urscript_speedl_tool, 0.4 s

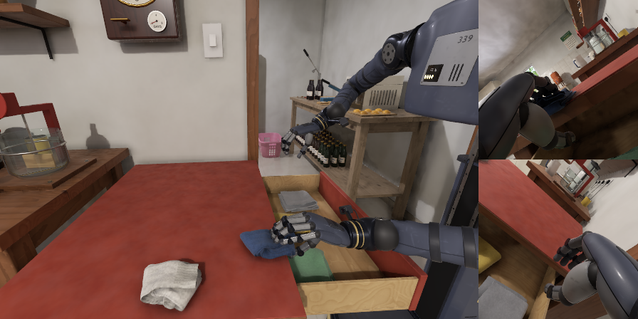R 203 278 804, -34 94 -5, -93 -34 -15, 39, tips 15 20 124, 21 74 125, 4 74 125, -13 75 122, -27 77 109. L 98 367 416, -82 57 -4, 57 82 2, 64, tips 15 -7 124, 21 -86 125, 4 -87 125, -13 -87 122, -28 -89 109. Base. Camera 1161, -1 35 94, 100 3 0

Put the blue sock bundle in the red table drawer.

speedl(in_tool([0.000, 0.000, 0.000, 0.00, 0.00, 0.00]), a=5) # right
rq_move(149) # right
set_thumb([0.000, 0.000, 0.000]) # right
set_index([0.000, 0.000, 0.000]) # right
set_middle([0.000, 0.000, 0.000]) # right
set_ring([0.000, 0.000, 0.000]) # right
set_little([0.000, 0.000, 0.000]) # right
speedl(in_tool([0.001, -0.004, -0.003, 0.00, 0.01, -0.02]), a=5) # left
rq_move(114) # left
set_thumb([0.001, -0.017, 0.000]) # left
set_index([0.000, 0.010, 0.000]) # left
set_middle([0.000, 0.006, 0.000]) # left
set_ring([0.000, 0.014, 0.000]) # left
set_little([0.000, 0.014, -0.001]) # left
set_base([0.000, 0.000, 0.000])
